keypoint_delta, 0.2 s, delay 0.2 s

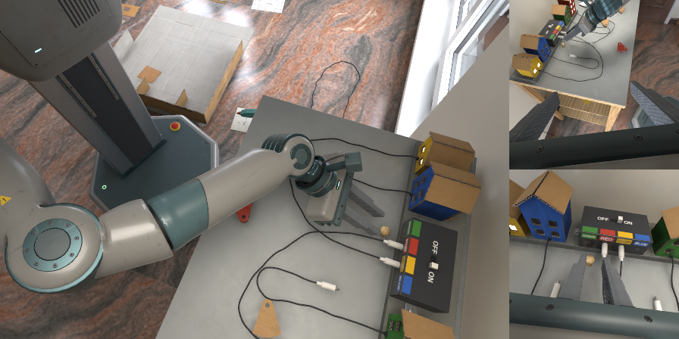R 235 628 164, 73 63 -27, -35 0 -94, 28. L 137 428 599, -4 67 -74, -100 -7 0, 128. Base. Camera 701, -1 91 41, 100 1 0

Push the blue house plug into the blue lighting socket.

R448509586501499495499499496 L500500500501500500501500500 B500500500
